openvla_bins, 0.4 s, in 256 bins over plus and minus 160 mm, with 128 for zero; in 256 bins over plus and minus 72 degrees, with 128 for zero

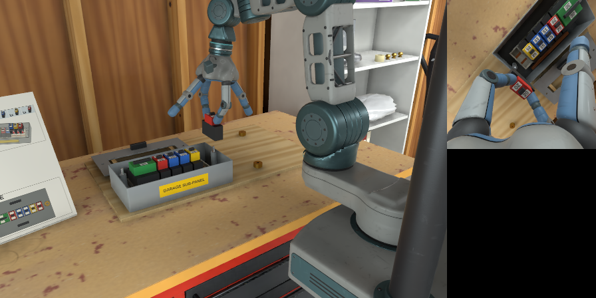R -30 -90 1010, -13 94 31, -51 -33 79, 34, tips 0 -26 157, 116 0 145, 0 27 157, -118 0 143. Base. Camera 476, -1 -92 -39

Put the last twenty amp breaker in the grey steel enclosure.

110 153 105 127 128 127 31 128 128 128 128 128 128 128 128 128 128 128 128 128 128 128
